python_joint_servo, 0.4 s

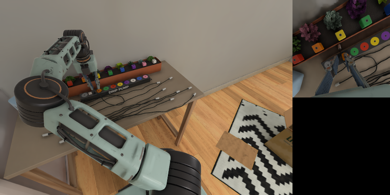R joints -48 66 -80 71 65 82 171, 644 118 856, 10 -2 -99, -21 -98 0, 24. Torso joints 210. Base. Camera -7 100 1348, 63 -30 -71, -43 -90 0
arm.servo_j([-0.833, 1.144, -1.388, 1.248, 1.126, 1.440, 2.981])
arm.gripper.move(0.024)
torso.move(0.210)
base.move(0.000, 0.000, 0.000)

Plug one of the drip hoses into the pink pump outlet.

arm.servo_j([-0.834, 1.162, -1.368, 1.267, 1.138, 1.408, 2.971])
arm.gripper.move(0.019)
